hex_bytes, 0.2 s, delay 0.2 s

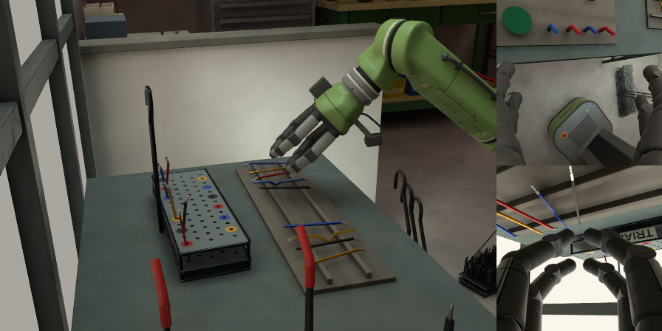R 53 320 842, -72 70 3, -9 -6 -99, 8, tips 18 -12 146, 18 12 147, -18 12 147, -18 -12 146. L 366 254 308, -49 81 33, -7 -41 91, 126, tips 18 74 147, 18 -74 147, -18 -74 147, -18 74 147. Base. Camera 394, -1 37 93, 100 3 0

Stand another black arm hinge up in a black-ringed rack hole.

800800800800800800EEF800800800800800800800800800800800800800800800800800800000800800800800800800800800800800800800800800800
